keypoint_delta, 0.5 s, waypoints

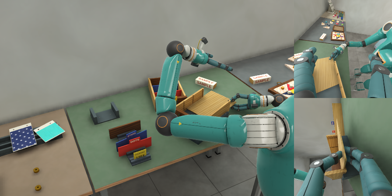R 417 913 1240, -96 17 22, 16 99 -4, 0, tips 0 -8 143, 12 6 146, -12 7 146. L 294 608 1118, 84 45 30, 39 -13 -91, 126, tips 0 75 145, 12 -74 147, -12 -74 147. Base. Camera 970, -2 57 82, 100 3 0

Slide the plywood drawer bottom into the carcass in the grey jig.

R480500480499495501501504501t500523486i500484492m500483492 L500500500 B500500500
